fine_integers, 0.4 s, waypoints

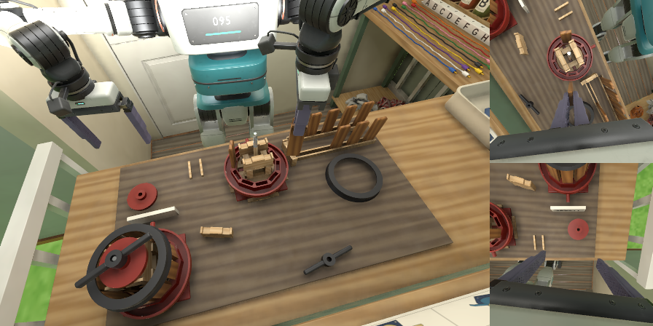R 400 -301 219, 0 0 -100, 0 -100 0, 128. L 454 162 264, -1 0 -100, -98 18 1, 10. Base. Camera 797 26 664, -54 0 -84, 8 100 -5
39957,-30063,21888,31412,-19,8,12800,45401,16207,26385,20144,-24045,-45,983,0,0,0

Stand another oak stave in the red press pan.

39954,-30059,21923,31429,-17,9,12800,48881,7547,27125,17651,-26059,9,0,2,5,1
